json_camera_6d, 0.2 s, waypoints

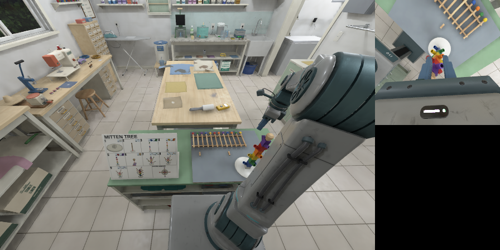R 362 4 618, -15 69 71, 60 -51 61, 23. Base. Camera 1604, 0 -69 -72
{"arm": {"position": [0.362, 0.004, 0.618], "rotation": [-0.784, -0.519, 0.341, 0.604, -0.508, 0.614], "gripper": 0.023}, "base": [0.000, 0.000, 0.000]}

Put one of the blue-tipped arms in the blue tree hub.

{"arm": {"position": [0.351, 0.007, 0.661], "rotation": [-0.942, -0.332, 0.055, 0.265, -0.629, 0.731], "gripper": 0.023}, "base": [0.000, 0.000, 0.000]}
